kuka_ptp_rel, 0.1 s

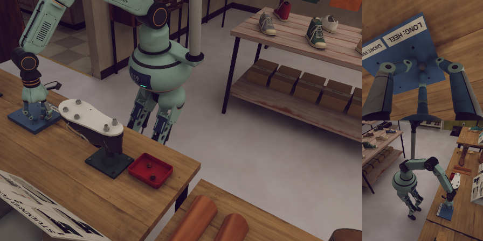R joints 7 48 86 2 39 -53, 546 -71 814, 0 1 -100, 72 69 0, 30, tips 0 -23 146, 20 11 146, -20 12 146. Torso joints 282. Base. Camera 946 927 1561, -64 -47 -61, -63 77 6

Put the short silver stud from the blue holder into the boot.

PTP_REL {A1 0.00, A2 0.09, A3 -0.07, A4 0.00, A5 -0.01, A6 0.00}
GRIP(23.2)
SET_thumb({thumb_x 0.0, thumb_y 2.1, thumb_z 0.0})
SET_index({index_x -2.5, index_y -1.5, index_z 0.0})
SET_middle({middle_x 1.5, middle_y -0.5, middle_z 0.0})
